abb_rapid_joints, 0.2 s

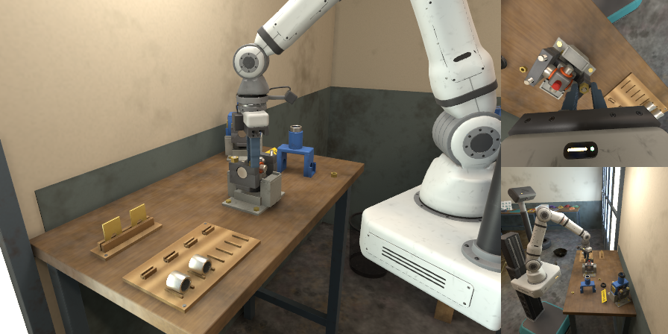R joints -46 17 115 0 48 159, 377 326 131, 0 0 -100, -92 39 0, 24. Torso joints 484. Base. Camera -253 770 407, 77 -53 -36, -57 -82 -2
MoveAbsJ [-45.9,17.3,114.9,-0.2,47.9,158.9], vmax, fine, tool0;
g_MoveTo 24.0;
Set_torso [484.4];
Set_base [0.0,0.0,0.0];

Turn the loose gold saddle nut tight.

MoveAbsJ [-45.9,17.3,114.9,-0.2,47.7,136.4], vmax, fine, tool0;
Set_base [0.2,0.0,0.0];
